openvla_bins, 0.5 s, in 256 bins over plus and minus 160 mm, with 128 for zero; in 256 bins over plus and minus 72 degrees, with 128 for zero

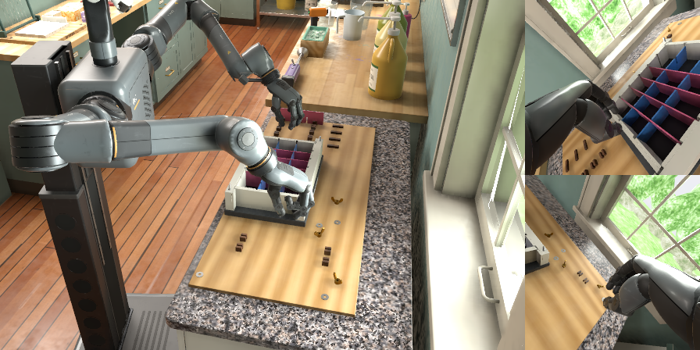R 57 75 1086, -1 83 55, 100 -4 7, 14, tips 17 32 124, 25 62 124, 6 62 125, -13 40 67. L 77 -161 1566, 7 87 50, -85 -21 49, 17, tips 17 -30 123, 25 -64 125, 6 -63 125, -13 -40 66. Base. Camera 874, 0 -84 -55

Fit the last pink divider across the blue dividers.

128 128 128 128 128 128 39 128 128 128 128 128 128 128 128 128 128 128 128 144 89 188 130 75 93 47 128 128 128 128 128 128 128 128 128 128 128 128 128 128 128
